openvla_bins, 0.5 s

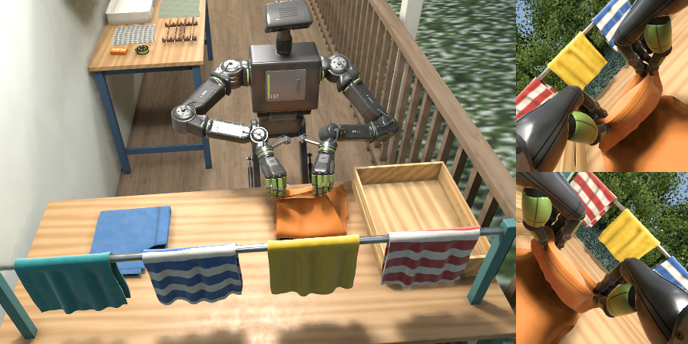R 81 79 1676, 12 95 27, 38 21 -90, 0, tips 16 38 124, 22 52 126, 4 51 126, -12 46 122, -28 49 109. L 215 70 1685, -2 96 28, 30 -26 92, 0, tips 17 -36 124, 22 -53 127, 2 -50 127, -13 -47 122, -28 -49 109. Base. Camera 2119, -3 -75 -66

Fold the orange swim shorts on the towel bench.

128 126 129 128 128 128 0 128 128 128 128 128 128 128 128 128 128 128 128 128 128 128 128 127 129 127 128 128 0 128 128 128 128 128 128 128 128 128 128 128 128 128 128 128 46 128 128
